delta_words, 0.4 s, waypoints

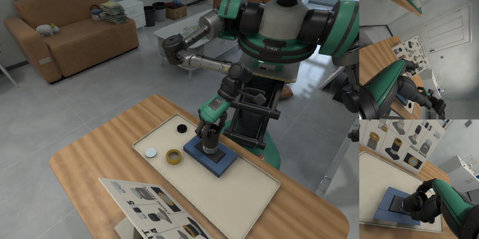R 95 529 450, 1 100 1, -84 1 -54, 55, tips 15 11 124, 24 81 126, 6 81 125, -10 41 57, -22 41 52. L 424 333 345, -93 -17 32, 36 -32 88, 96, tips 15 12 123, 21 -106 124, 4 -106 125, -13 -107 122, -28 -104 102. Base. Camera 667, -2 71 70, 100 3 0

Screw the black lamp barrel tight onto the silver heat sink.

R up 1 away 1 ccw 48 open 9t500496500i500504500m500505500r500500506l501499503 L left 1 away 1 B500500500
